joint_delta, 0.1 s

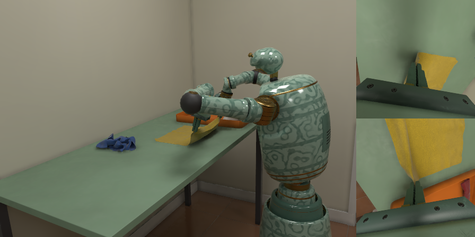R joints 119 40 -94 126 118 -105 29, 479 -140 94, 31 -1 -95, 95 0 31, 2. L joints 122 48 -96 128 118 -103 23, 476 177 94, 30 0 -95, 95 1 30, 2. Torso joints 205. Base. Camera -299 1547 548, 52 -82 -24, -85 -53 -5

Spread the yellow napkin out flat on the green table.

R479501480525519511517498 L478505480527517510516498 B500500500
